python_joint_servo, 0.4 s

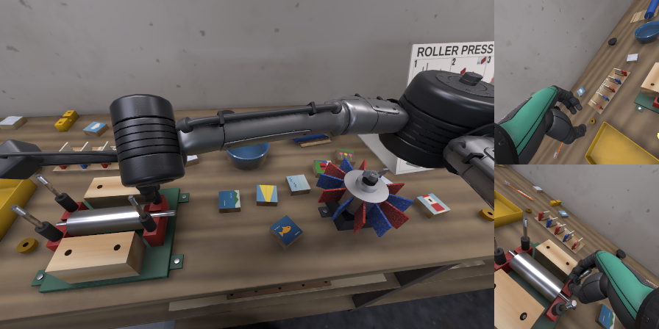R joints 99 16 -86 118 53 -84 94, 403 129 91, -2 19 -98, 98 22 3, 7, tips 16 36 124, 24 55 125, 6 61 125, -10 43 56, -22 42 51. L joints 75 77 -28 88 93 -92 -16, 498 448 243, -1 0 -100, -90 43 1, 28, tips 15 -26 124, 24 -68 125, 6 -69 126, -10 -40 66, -21 -39 60. Torso joints 202. Base. Head -7 36. Camera 163 -11 391, 69 -10 -71, -12 -99 2
right.servo_j([1.735, 0.272, -1.499, 2.062, 0.918, -1.471, 1.641])
right.gripper.move(0.007)
right.move_thumb(0.016, 0.036, 0.124)
right.move_index(0.024, 0.055, 0.125)
right.move_middle(0.006, 0.061, 0.125)
right.move_ring(-0.010, 0.043, 0.056)
right.move_little(-0.022, 0.042, 0.051)
left.servo_j([1.303, 1.338, -0.483, 1.539, 1.627, -1.606, -0.274])
left.gripper.move(0.028)
left.move_thumb(0.015, -0.026, 0.124)
left.move_index(0.024, -0.068, 0.125)
left.move_middle(0.006, -0.069, 0.126)
left.move_ring(-0.010, -0.040, 0.066)
left.move_little(-0.021, -0.039, 0.060)
torso.move(0.202)
base.move(0.000, 0.000, 0.000)
head.move(-0.121, 0.621)

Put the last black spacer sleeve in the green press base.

right.servo_j([1.734, 0.271, -1.500, 2.061, 0.917, -1.471, 1.642])
right.gripper.move(0.008)
right.move_thumb(0.016, 0.035, 0.124)
right.move_index(0.024, 0.057, 0.125)
right.move_ring(-0.011, 0.043, 0.056)
left.servo_j([1.303, 1.337, -0.483, 1.538, 1.626, -1.607, -0.274])
left.gripper.move(0.029)
left.move_thumb(0.015, -0.025, 0.124)
head.move(-0.123, 0.621)
